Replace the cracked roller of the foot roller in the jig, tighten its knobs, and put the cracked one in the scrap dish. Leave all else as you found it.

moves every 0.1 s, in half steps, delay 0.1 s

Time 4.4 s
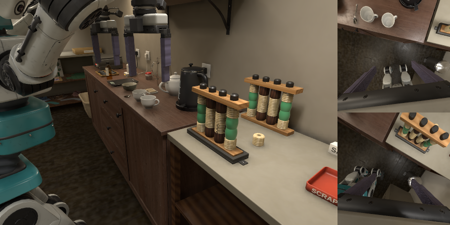C521 R486534414500600500577500436128e465485345 L433536498500600500577500436128e361482516

hold
R500494500 L500494500
R500484500e500484500 L500484500e500484500
R500474500e501472499 L500474500e500472500
R500476500e501474499 L500476500e499472501
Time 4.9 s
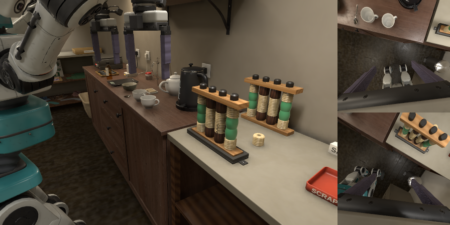C521 R486532414500600500577500436128e465484345 L433534498500600500577500436128e361480516

R500488500 L500488500
R500498500
L500500500
hold
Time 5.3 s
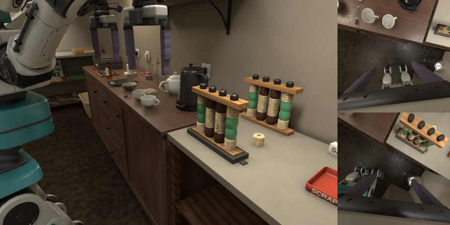C521 R486529414500600500577500436128e465480345 L433531498500600500577500436128e361477516

hold
R493498493500500500460 L490500504
R488494484500500500460 L477500511
R475488471500500500460e478500474 L459498521
R465484458e458490465 L442500529
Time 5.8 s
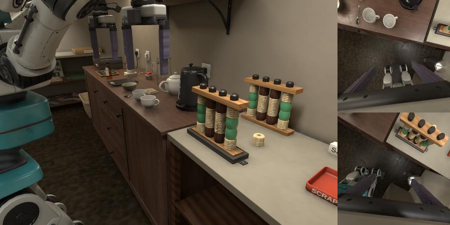C521 R485529413500600500577500436128e464482343 L431531499500600500577500436128e359477517

R460480453e446484461 L427500534
R460480453499500501460e437480464 L424500537
R460480453499500501460e431478466 L423500538
R463482456497500500474e440490469 L422500537
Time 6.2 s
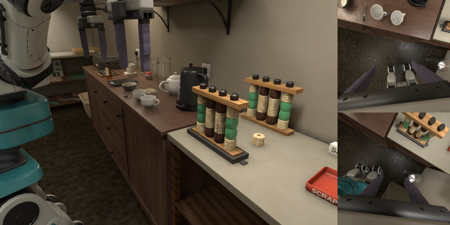C521 R477525403500600501577500436069e453479334 L416531507501600500577500436128e344477525

R472486466e464500480 L427498534
R483492480e483506486 L436500531
R494498491e494502494 L454500522
L471500514
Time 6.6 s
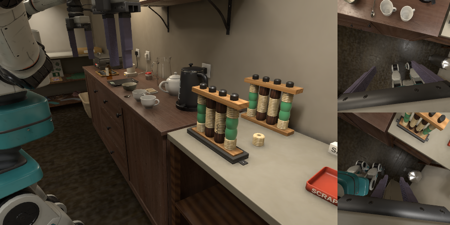C521 R470522395500600500577500436043e444479329 L400531514501600500577499436128e328479531

R500500500500500500500 L487500507
hold
hold
hold
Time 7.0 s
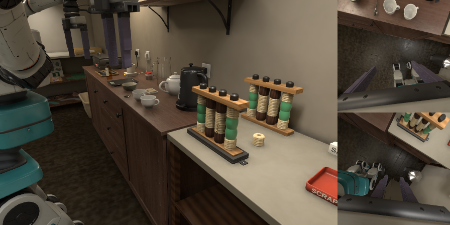C521 R470522395500600500577500436043e444479329 L396531516500600500577500436128e324480531

R500500500501502501500
R501502499501504501500
R501506499504508501500
R503510500507512504500e506520489
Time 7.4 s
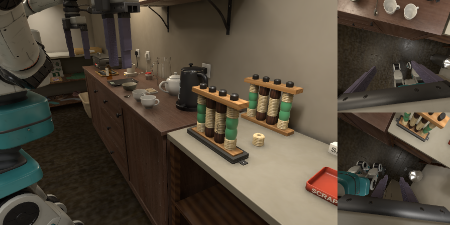C521 R470522395500600501575501434043e444479329 L396531516500600500577500436128e324480531

R504512499508516506500e512528489
R504514499510520507500e510532487
R504516501511522509500e512536486
R504518504511524512500e514540486
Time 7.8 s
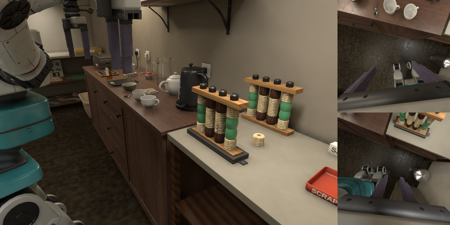C521 R471525395495600509566510425043e445485326 L396531516500600500577500436128e324480531

R504522507511526514500e519546488
R503526511512528516500e521552490
R503526517511530517500e524554493
R501526524510530519500e530556499
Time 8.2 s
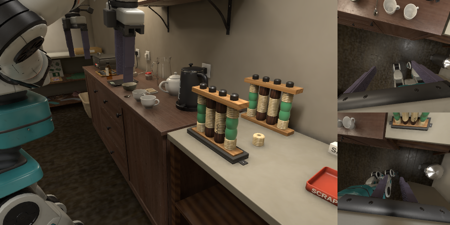C521 R472530397487597520547524415043e449495323 L396531516500600500577500436128e324479531

R500526528510528521500e532556505
R498526532507528521500e537554512
R496524540502528523500e542548521
R492522547500526523500e545542526
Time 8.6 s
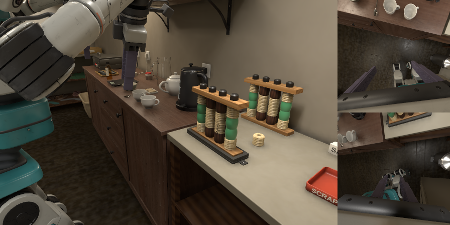C521 R472536404477593529522535409043e456507324 L396531516500600500577500436128e324480531

R491518548498524521500e546540531
R489514549494522520500e546532533
R488512551490522518500e547520540
R485510551487522515500e546512545
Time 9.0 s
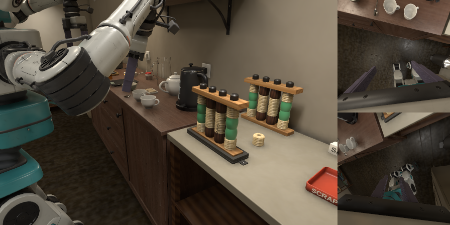C521 R469540415467589531500533406043e466516331 L396531516500600500577500436128e324479531

R485506548486522511500
R487502544483524508500
R488502542480524505500e536488552
R489500538479524501500e529470544 Le499494501
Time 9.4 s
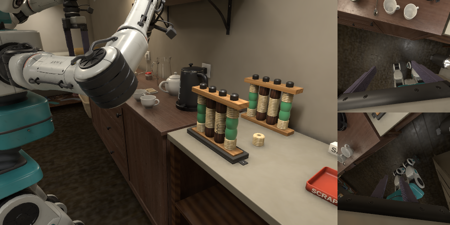C521 R466541425465590526481520404043e476517342 L396531516500600500577500436128e324480531

R491500531477526497500e521462539
R494496528475532494500e519454540
R500494525473534490500e515442541
R504494518478532488500e507448530
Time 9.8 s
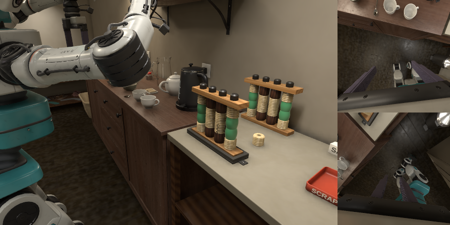C521 R465541432472595516462505408043e481510351 L396531516500600500577500436128e324479531

R507494510483530488500e501456524
R511494506485530487500e498458518
R511492503486530486500e494456514
R513492502487528487500e491458511
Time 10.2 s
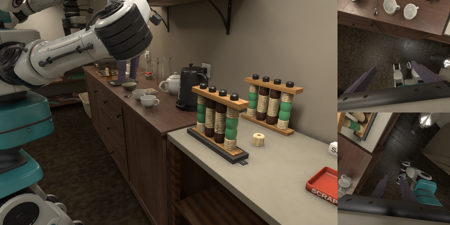C521 R466539434484598508442497419043e482499357 L396531516500600500577500436128e324479531

R514492497490526487500e490464510
R514492497492524489500e489466505
R513492496493520490500e489470505
R510494496494516491500e491478503
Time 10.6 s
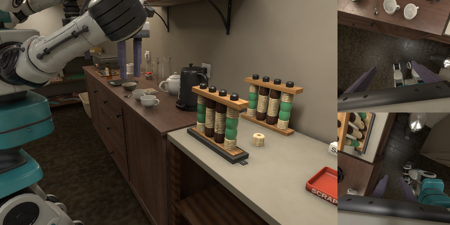C521 R469538433494600502427498432043e480491359 L396531516500600500577500436128e324479531

R509494497496512493500e493482501
R506496497497510494500e493484501
hold
hold
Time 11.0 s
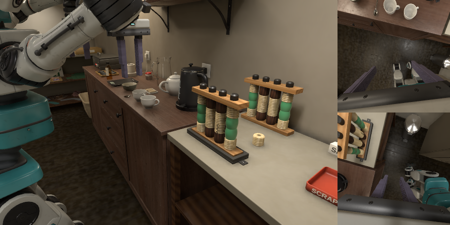C521 R471537433500600500421500439043e478486360 L396531516500600500577500436128e324479531

hold
B500500498
B500500491
B500500480
R501500499 B500500470
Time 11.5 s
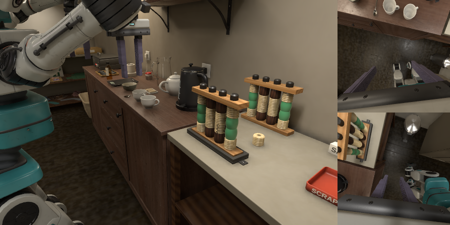C521 R471537431500600500420500440043e477486358 L397531516500600500576500435128e325479532

L501500499 B500500461
R501500499 L501500499 B500500452
B500500444
R500500497500502500500 B500500437
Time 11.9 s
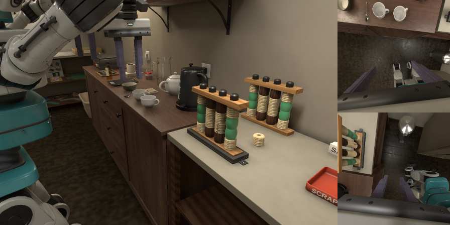C521 R472537418500600500414500450043e470486345 L408531510500600500568500427128e339479535

B500500431
B500500427
L501500499 B500500424
B500500422
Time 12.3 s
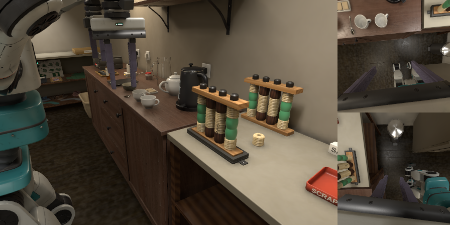C521 R470537394500600500405500469043e452487323 L427531498500600500552500414128e364479536

B500500422
B500500423
B500500425
B500500428
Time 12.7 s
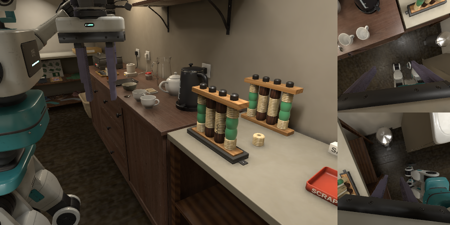C521 R461537368500600501400500493043e427487304 L445531479500600500530500405128e393479531

B500500434
B500500440
B500500447
L499500501 B500500455
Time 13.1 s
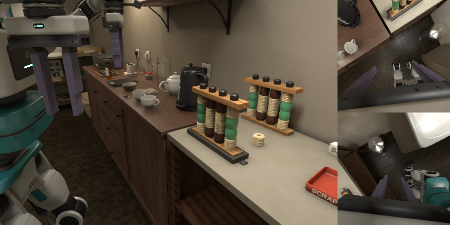C521 R449537348500600501401500514043e402487292 L456531460500600500509500400128e416479522

B500500464
R501500501 L500500503 B500500474
B500500484
R501500501 L500500503 B501500493
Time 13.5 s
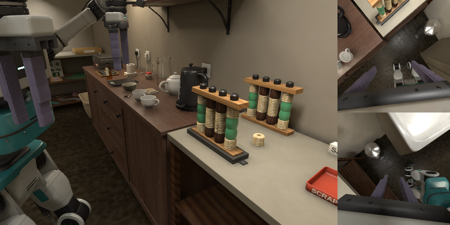C521 R441537338500600501403500525043e388486288 L460531449500600500498500400128e428479515

B510500499
R501500501 B524500501
B539500501
R507502499499498501500 B546500500
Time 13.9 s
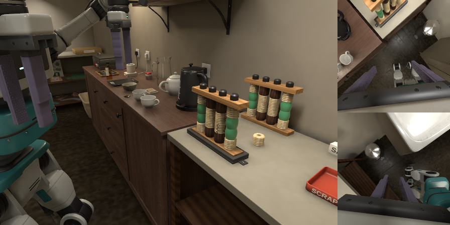C521 R444536337500600500404500526043e391486287 L464531448501600500497500400128e433479514

B545500500
R499500501500500500500 B536500500
R496498501 B520500500
B507500503
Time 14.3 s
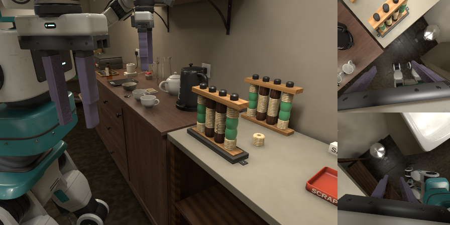C521 R464537337500600500403500526043e410486287 L484532447500600500497500400128e452480514

B504500512
B510500525
B518501538
R507502502 B525501549
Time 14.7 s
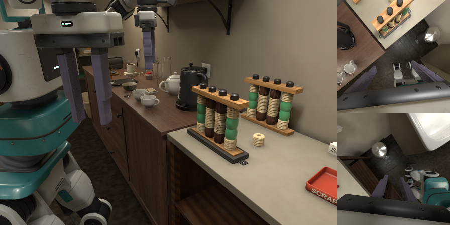C521 R470536340500600500402500522043e419486288 L486531451500600500500500400128e452479516

B530501558
L500500503 B534502565
R501502501 L500500503 B536502571
B537503574
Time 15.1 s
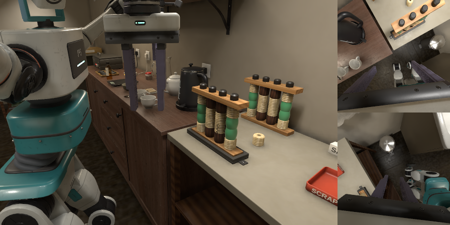C521 R495536356500600500400500505043e453486297 L491531469500600500518500402128e446480527

B537503574
R499498501 B536502571
B534502567
B530502560
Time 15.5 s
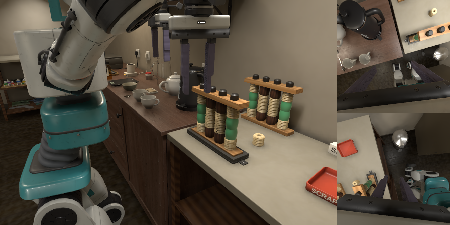C521 R522537385500600500402500482043e495486317 L493531493500600500539500408128e436480540

B525501551
B520501541
R499500496 B514501529
L500500497 B508500516
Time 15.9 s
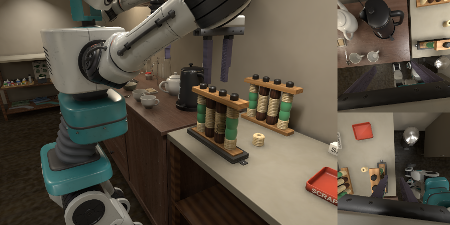C521 R537536408500600500406500466043e521486337 L491531511500600500554500416128e427480547

R499500496 L500500497
R499500496
hold
hold
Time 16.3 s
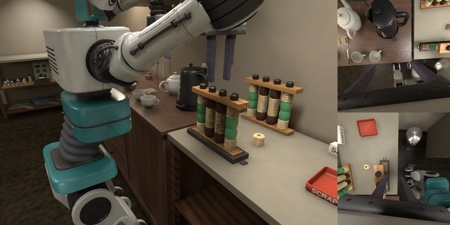C521 R539537412500600500407500464043e525486340 L490531513500600500556500417128e425480548

hold
hold
hold
R507504504500502500500
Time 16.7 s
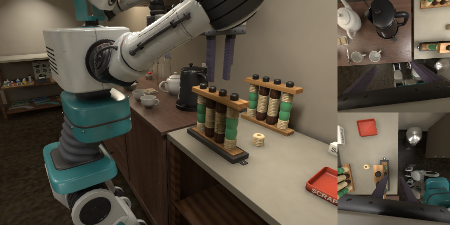C521 R539537412500600500407500464043e525486340 L490531513500600500556500417128e425480548

R515512510500506500500
R529520516500510500500
R539526520500512500500
R545532526500514500500
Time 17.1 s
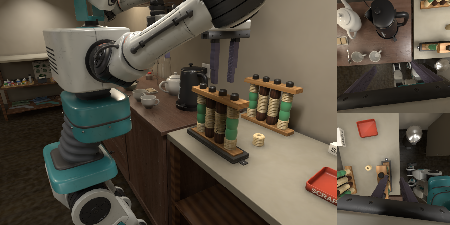C521 R543540415500600500405500469043e526486342 L490531513500600500556500417128e425480548

R546534528500514500500
R542532523501510499500
R535532519501506499500
R520534512501504499500
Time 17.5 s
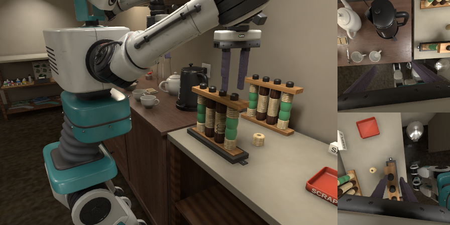C521 R553547420499600500403499478043e530485348 L490531513500600500556500417128e425480548

R507534504
R501528501
R500520500500500500460e507516499
R500512500500500500460
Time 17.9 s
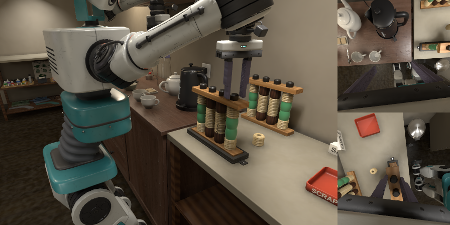C521 R555554421500600500402500479043e532487350 L490531513500600500556500417128e425480548

R500504500500500500460
hold
R500498500500500500469
hold
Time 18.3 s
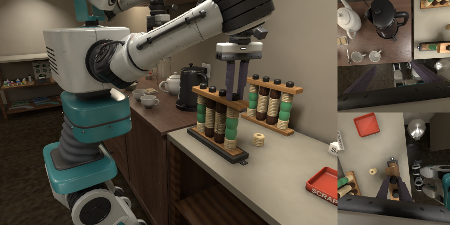C521 R555555421500600500402500479026e533489349 L490531513500600500556500417128e425480548

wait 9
R500496500500484500500
R500496500500462500500
R500496500500430500500
R500496500500404500500
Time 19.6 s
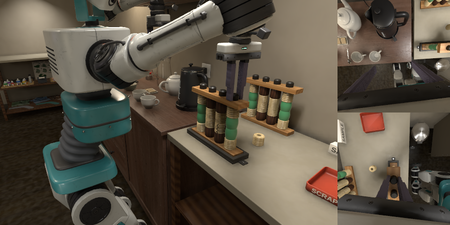C521 R555555421500600500409500460026e533490349 L490531513500600500556500417128e425480548

R499496499500392500500e503508497
R499496499500390500500
R500496500500390500500
R500496500500390500500e501506499
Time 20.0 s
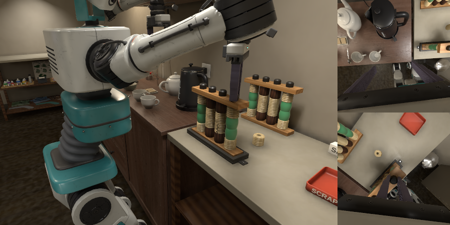C521 R555555421500600500467500406026e534492349 L490531513500600500556500417128e425480548

R499496499501390501500
R499496499501392501500
R499496499500392500500e501504499
R499496499500390500500
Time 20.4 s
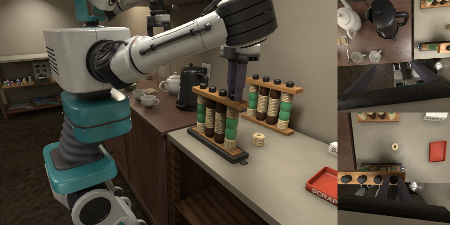C521 R555555421500600500547500412026e535494349 L490531513500600500556500417128e425480548

R499496499501390501500
R500496497501390501500e501508499
R499496499500390500500
R499496499500390500500
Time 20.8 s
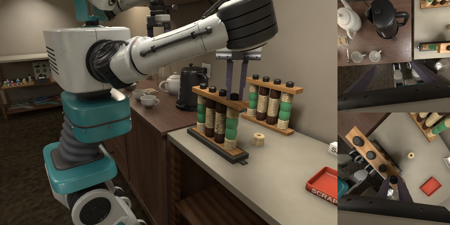C521 R555555421500600500597500476026e536496349 L490532513500600500556500417128e425480548

R500496500501390501500e503504503
R500496500500390500500
R499496499500390500500
R500496500500390500500e501504501
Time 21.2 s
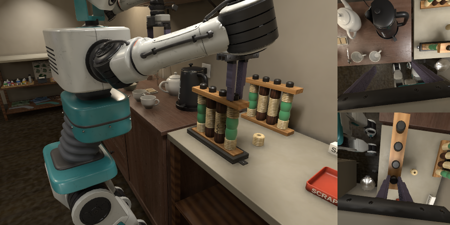C521 R555555421500600500583500556026e536498349 L490531513500600500556500417128e425480548

R500496500500390500500
R500496500500390500500
R500496500500390500500e503504503
R500496500500390500500
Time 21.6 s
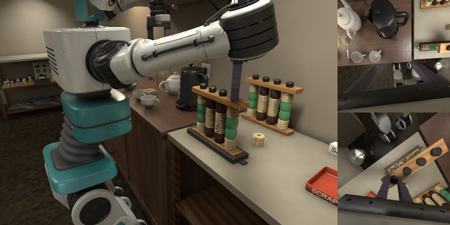C521 R555555421500600500513500599026e537500349 L490531513500600500556500417128e425480548

R500496500500390500500
R500496500500392500500e503504503
R500496500500392500500
R500496500500398500511
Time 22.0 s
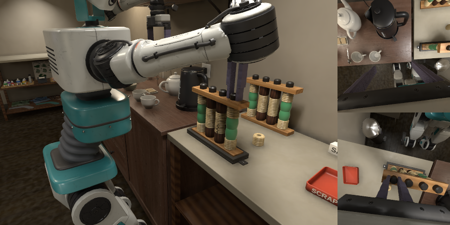C521 R555555421500600500436500577026e537501349 L490531513500600500556500417128e425480548

R500496500500436500500e500496503
R500496500500478500500
hold
hold
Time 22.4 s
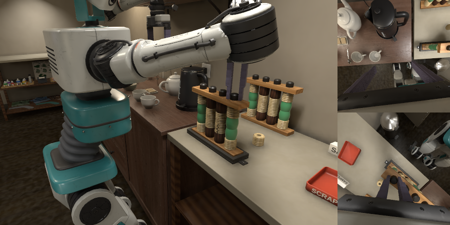C521 R555554421500600500411500546030e537501349 L490531513500600500556500417128e425480548

hold
R500502500500508500500
R500502500500548500500
R499502499499592501500
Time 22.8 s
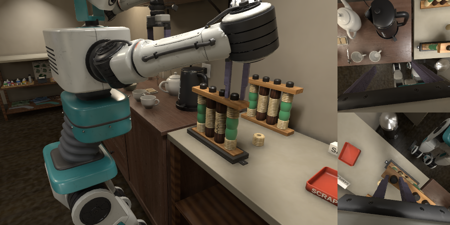C521 R555554421500600501415500553037e537501349 L490531513500600500556500417128e425480548

R499500499499612501500
R500500500500614500500e497490500
R500500500499616499500
R499500501500616500500
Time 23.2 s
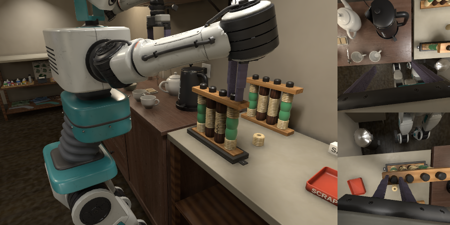C521 R555554421500600500482500598037e537500349 L490531513500600500556500417128e425480548

R500500500500614500500e497492500
R500500500500614500500
R500500500500616500500
R500500500500616500500e496490499
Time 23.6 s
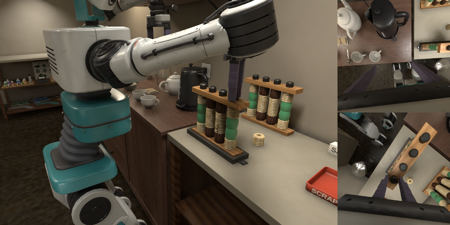C521 R555554421500600500564500576037e537499349 L490531513500600500556500417128e425480548

R500500500500616500500
R500498500500616500500
R500500500499616501500e496488499
R500500500500614500500
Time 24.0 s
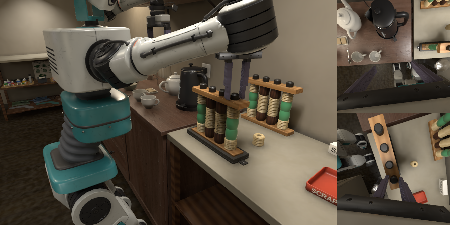C521 R555554421500600500600500498037e536497349 L490531513500600500556500417128e425480548

R500500500500614500500
R500500500500616500500e496490499
R500500500500616500500
R500500500500614500500
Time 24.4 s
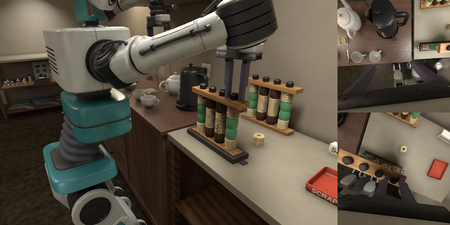C521 R555554421500600500562500422037e535495349 L490531513500600500556500417128e425480548

R500500500500614500500e496490501
R500500500500616500500
R500498500500616500500e496488501
R500500500501616501500
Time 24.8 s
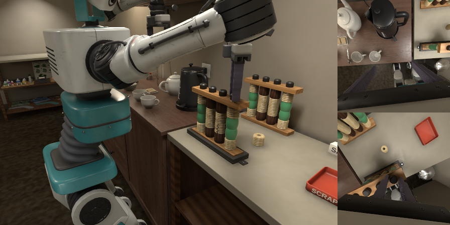C521 R555554421500600500480500402037e534493349 L490531513500600500556500417128e425480548

R500500500500616500500e494488497
R500500500500606500463
R500500500500566500500
R500500500
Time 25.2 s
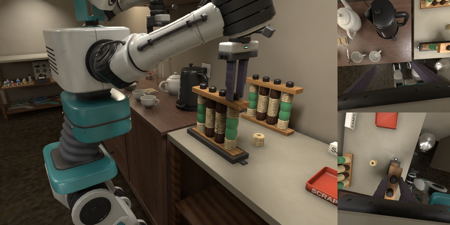C521 R555554421500600500415500447037e534490349 L490531513500600500556500417128e425480548

R500500500500504500500
R500500500500500500500
hold
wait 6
R499502499500452500500
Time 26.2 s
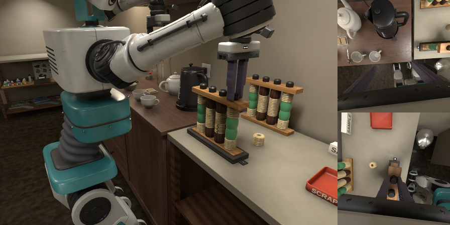C521 R555554421500600500413500450026e534490349 L490531513500600500556500417128e425480548

R499502499500402500500e501506499
R499502499500386500500
R500502500500384500500
R500502500500384500500e504510499
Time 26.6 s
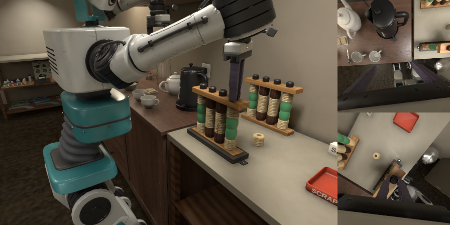C521 R555554421500600500455500411026e534492349 L490531513500600500556500417128e425480548

R500500500500386500500
R499500499500386500500
R499500499500384500500e501508499
R499502499500384500500
